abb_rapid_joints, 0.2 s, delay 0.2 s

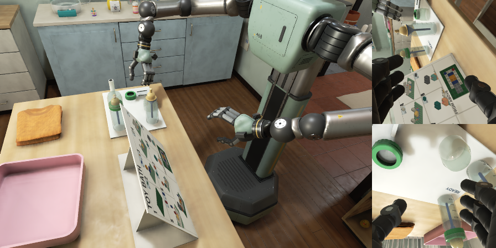R joints 60 59 -56 97 -74 -9 2, 599 -294 954, 32 29 -90, -49 87 11, 72, tips 0 -47 145, 23 43 147, 0 43 147, -23 43 147. L joints 97 87 -127 129 -10 10 58, 458 184 1001, 42 -78 -47, -14 46 -88, 82, tips 0 51 145, 23 -49 147, 0 -49 147, -23 -49 147. Torso joints 767. Base. Camera 867 671 1569, -37 -64 -67, -89 45 6
T_ROB_R: MoveAbsJ [60.0,58.8,-55.9,97.2,-74.0,-9.4,1.6], vmax, fine, tool0;
T_ROB_R: g_MoveTo 72.3;
T_ROB_R: Set_thumb [0.0,-46.8,145.3];
T_ROB_R: Set_index [23.0,43.1,146.6];
T_ROB_R: Set_middle [0.0,43.2,146.7];
T_ROB_R: Set_ring [-23.0,43.1,146.7];
T_ROB_L: MoveAbsJ [97.4,86.6,-126.6,129.4,-10.4,10.3,57.9], vmax, fine, tool0;
T_ROB_L: g_MoveTo 81.9;
T_ROB_L: Set_thumb [0.0,51.1,145.0];
T_ROB_L: Set_index [23.0,-48.5,146.9];
T_ROB_L: Set_middle [0.0,-48.5,146.9];
T_ROB_L: Set_ring [-23.0,-48.5,146.9];
Set_torso [767.2];
Set_base [0.0,0.0,0.0];

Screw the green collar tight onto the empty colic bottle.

T_ROB_R: MoveAbsJ [74.6,56.2,-74.8,88.0,-75.0,-4.6,-47.1], vmax, fine, tool0;
T_ROB_R: g_MoveTo 73.0;
T_ROB_R: Set_thumb [0.0,-46.3,145.3];
T_ROB_R: Set_index [23.0,44.4,146.6];
T_ROB_R: Set_middle [0.0,44.4,146.7];
T_ROB_R: Set_ring [-23.0,44.3,146.7];
T_ROB_L: MoveAbsJ [88.8,67.2,-123.9,121.4,-0.6,6.2,33.8], vmax, fine, tool0;
T_ROB_L: g_MoveTo 82.2;
T_ROB_L: Set_thumb [0.0,51.1,144.8];
T_ROB_L: Set_index [23.0,-49.0,146.8];
T_ROB_L: Set_middle [0.0,-49.0,146.8];
T_ROB_L: Set_ring [-23.0,-49.0,146.8];
Set_base [0.1,-0.1,0.0];
